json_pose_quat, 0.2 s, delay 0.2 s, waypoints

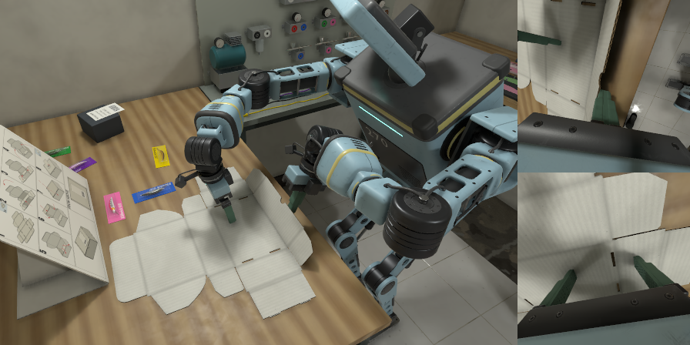R 598 -97 836, -19 1 -98, -2 -100 0, 104. L 449 27 873, 38 -1 -93, -93 3 -38, 0. Base. Camera 826 596 1550, -34 -69 -63, -90 44 -1
{"right": {"position": [0.598, -0.097, 0.836], "rotation": [0.003, -0.995, 0.009, 0.097], "gripper": 0.104}, "left": {"position": [0.449, 0.027, 0.873], "rotation": [0.134, -0.684, 0.704, -0.137], "gripper": 0.000}, "base": [0.000, 0.000, 0.000]}

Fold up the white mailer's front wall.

{"right": {"position": [0.596, -0.098, 0.818], "rotation": [0.003, -0.994, -0.003, 0.106]}, "left": {"position": [0.512, 0.053, 0.875], "rotation": [0.147, -0.685, 0.699, -0.143]}}
